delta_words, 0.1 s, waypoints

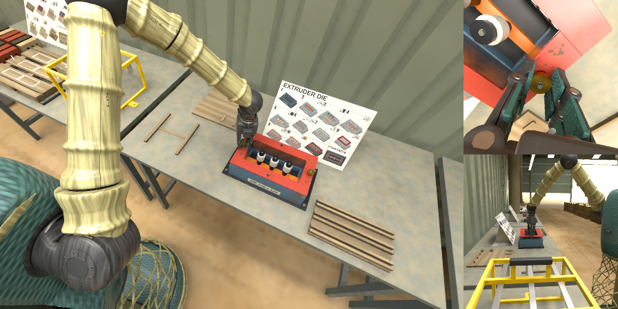R 91 734 576, 0 100 0, -100 0 -1, 25. Base. Camera 863, 4 82 57, 100 -5 0

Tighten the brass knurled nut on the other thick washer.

R left 3 down 1 cw 40 close 25 B500500500
